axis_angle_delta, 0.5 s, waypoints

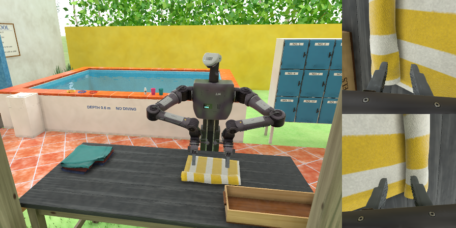R 411 -109 71, 49 1 -87, 87 0 49, 39. L 411 110 72, 49 0 -87, -87 0 -49, 38. Base. Camera 1750 -44 898, -93 -15 -34, -16 99 -1

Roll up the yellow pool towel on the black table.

right position: 1.9 0.0 1.0; rotation: -0.01 1.00 0.00 15.6; gripper: 4.3
left position: 1.9 0.0 1.0; rotation: 0.01 1.00 0.00 15.9; gripper: 4.2
base: 0.0 0.0 0.0
